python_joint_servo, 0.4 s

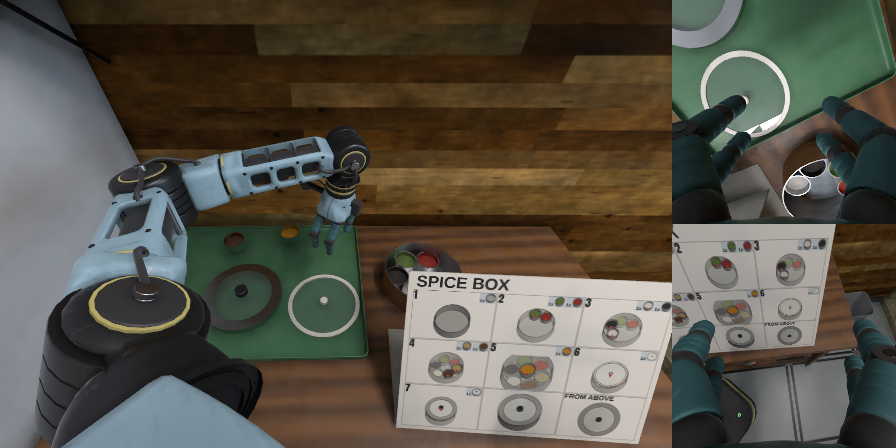R joints 9 55 6 142 -112 80 -82, 442 -199 296, 60 43 -67, 61 -79 4, 112, tips 19 -66 131, 19 66 131, -19 66 131, -19 -66 131. L joints 57 72 -57 104 -105 99 44, 443 403 171, -3 15 -99, 96 29 1, 63, tips 19 39 131, 19 -39 131, -19 -39 131, -19 39 131. Torso joints 729. Base. Head 45 42. Camera 112 60 636, 52 52 -67, 71 -71 0
right.servo_j([0.158, 0.955, 0.107, 2.473, -1.949, 1.394, -1.433])
right.gripper.move(0.112)
right.move_thumb(0.019, -0.066, 0.131)
right.move_index(0.019, 0.066, 0.131)
right.move_middle(-0.019, 0.066, 0.131)
right.move_ring(-0.019, -0.066, 0.131)
left.servo_j([1.000, 1.263, -0.991, 1.812, -1.840, 1.736, 0.771])
left.gripper.move(0.063)
left.move_thumb(0.019, 0.039, 0.131)
left.move_index(0.019, -0.039, 0.131)
left.move_middle(-0.019, -0.039, 0.131)
left.move_ring(-0.019, 0.039, 0.131)
torso.move(0.729)
base.move(0.000, 0.000, 0.000)
head.move(0.785, 0.734)

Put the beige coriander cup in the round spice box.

right.servo_j([0.161, 0.956, 0.102, 2.471, -1.951, 1.394, -1.433])
left.servo_j([0.933, 1.410, -0.994, 1.869, -1.799, 1.622, 0.581])
left.move_thumb(0.019, 0.040, 0.131)
